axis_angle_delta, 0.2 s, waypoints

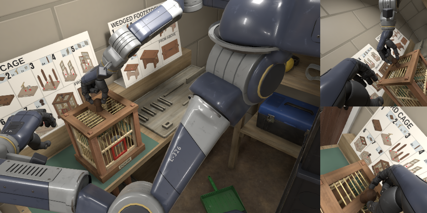R 550 147 267, 5 0 -100, 96 27 4, 11, tips 10 29 124, 21 65 125, 7 45 70, -10 42 62, -22 41 56. L 518 356 307, 25 -51 -82, -36 73 -57, 34, tips 15 -22 124, 21 -71 126, 4 -71 126, -13 -72 122, -28 -74 109. Base. Camera -2 604 751, 44 -66 -61, -85 -52 -5

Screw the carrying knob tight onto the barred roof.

right position: 0.0 0.0 0.0; gripper: 0.0; thumb: 0.8 1.0 -0.3; index: -0.5 -0.9 -0.3; middle: 0.0 0.0 -0.1; ring: 0.0 0.0 0.0; little: 0.0 0.0 0.0
left position: 0.0 0.0 0.0; gripper: 3.5; thumb: 0.0 0.0 0.0; index: 0.0 0.0 0.0; middle: 0.0 0.0 0.0; ring: 0.0 0.0 0.0; little: 0.0 0.0 0.0
